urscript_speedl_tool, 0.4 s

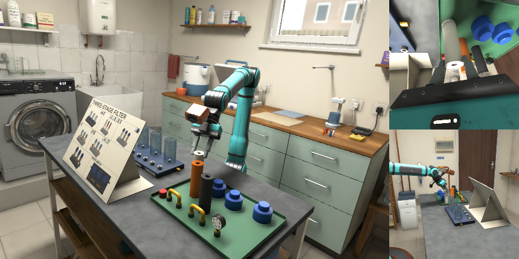R 47 384 882, -24 82 -51, 90 0 -43, 40. Base. Camera 1378, 2 31 95, 100 -7 0

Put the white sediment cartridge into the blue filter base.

speedl(in_tool([-0.065, -0.077, -0.144, 0.09, -0.01, 0.09]), a=5)
rq_move(184)
set_base([0.000, 0.000, 0.000])
